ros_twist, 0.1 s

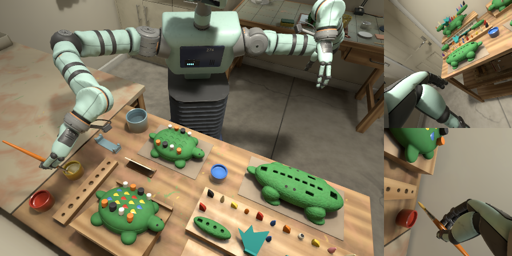R 668 -458 148, 10 -77 -63, 99 0 17, 8, tips 13 27 105, 20 47 105, 5 48 105. L 411 358 207, 0 0 -100, -100 0 0, 81, tips 13 10 103, 18 -89 104, 3 -90 105. Base. Camera 1004 -112 632, -67 6 -74, 7 100 2

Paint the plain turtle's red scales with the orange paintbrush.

right_twist: {linear: {x: -0.099, y: 0.207, z: 0.001}, angular: {x: 0.03, y: 0.05, z: -0.42}}
right_gripper: {position: 0.000}
right_thumb: {thumb_x: 0.000, thumb_y: 0.000, thumb_z: 0.000}
right_index: {index_x: 0.000, index_y: 0.000, index_z: 0.000}
right_middle: {middle_x: 0.000, middle_y: 0.000, middle_z: 0.000}
left_twist: {linear: {x: 0.000, y: 0.000, z: 0.000}, angular: {x: 0.00, y: 0.00, z: 0.00}}
left_gripper: {position: 0.081}
left_thumb: {thumb_x: 0.000, thumb_y: 0.000, thumb_z: 0.000}
left_index: {index_x: 0.000, index_y: 0.000, index_z: 0.000}
left_middle: {middle_x: 0.000, middle_y: 0.000, middle_z: 0.000}
cmd_vel: {linear: {x: 0.000, y: 0.000}, angular: {z: 0.00}}
